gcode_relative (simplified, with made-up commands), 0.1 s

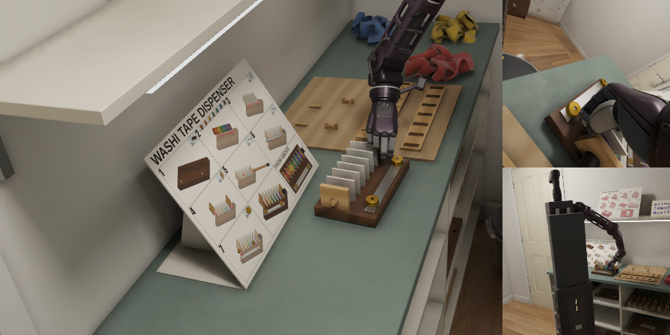R 123 -448 47, 7 -1 -100, 64 77 3, 0, tips 18 41 99, 16 44 102, 4 43 101, -8 37 46, -19 35 42. Base. Camera 847 486 785, -33 -78 -53, -87 47 -14

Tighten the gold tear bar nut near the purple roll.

G91 G1 X-0.3 Y0.2 Z-0.1 A0.0 B0.0 C-3.3 S0.0
M100 (index) 0.1 -1.0 -0.1
